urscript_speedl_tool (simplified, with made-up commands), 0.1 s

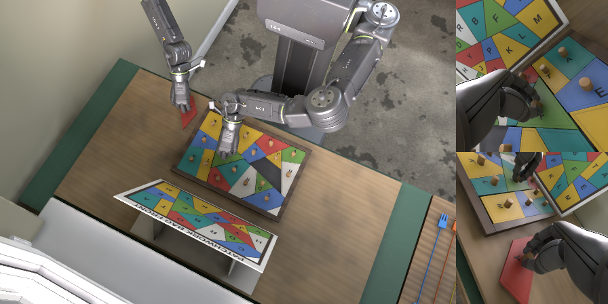R -161 1246 688, 0 100 0, 1 0 -100, 7, tips 13 28 105, 20 46 105, 5 49 107, -8 31 53, -18 33 46. L -28 1239 515, 2 100 -2, 29 1 96, 7, tips 13 -29 105, 20 -49 105, 5 -48 106, -8 -31 53, -17 -33 47. Base. Camera 1280, -1 92 38, 100 1 0

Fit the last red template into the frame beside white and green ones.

right: speedl(in_tool([0.000, 0.000, 0.000, 0.00, 0.00, 0.00]), a=5)
right: rq_move(255)
right: set_thumb([0.000, 0.000, 0.000])
right: set_index([0.000, 0.000, 0.000])
right: set_middle([0.000, 0.000, 0.000])
right: set_ring([0.000, 0.000, 0.000])
right: set_little([0.000, 0.000, 0.000])
left: speedl(in_tool([0.000, 0.000, 0.000, 0.00, 0.00, 0.00]), a=5)
left: rq_move(228)
left: set_thumb([0.000, 0.025, 0.005])
left: set_index([0.001, -0.026, 0.005])
left: set_middle([0.000, -0.027, 0.006])
left: set_ring([0.000, 0.000, 0.000])
left: set_little([0.000, 0.000, 0.000])
set_base([0.000, 0.000, 0.00])
